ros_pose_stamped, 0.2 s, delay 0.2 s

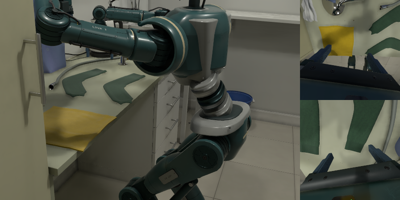R 599 -206 843, 3 -1 -100, 92 39 2, 110. L 420 256 1045, 0 0 -100, 0 -100 0, 110. Base. Camera -459 1154 1299, 46 -81 -37, -87 -50 3
right_pose: {position: {x: 0.5986, y: -0.2055, z: 0.8427}, orientation: {x: 0.552, y: 0.834, z: 0.002, w: 0.015}}
right_gripper: {position: 0.1100}
left_pose: {position: {x: 0.4197, y: 0.2563, z: 1.0449}, orientation: {x: 1.000, y: 0.000, z: 0.001, w: 0.000}}
left_gripper: {position: 0.1100}
base: {forward: 0.0000, left: 0.0000, turn_left: 0.000}

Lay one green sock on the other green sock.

right_pose: {position: {x: 0.5973, y: -0.2022, z: 0.8316}, orientation: {x: 0.548, y: 0.836, z: 0.000, w: 0.002}}
left_pose: {position: {x: 0.4197, y: 0.2565, z: 1.0440}, orientation: {x: 1.000, y: 0.001, z: 0.000, w: 0.000}}
base: {forward: -0.0001, left: -0.0001, turn_left: 0.000}
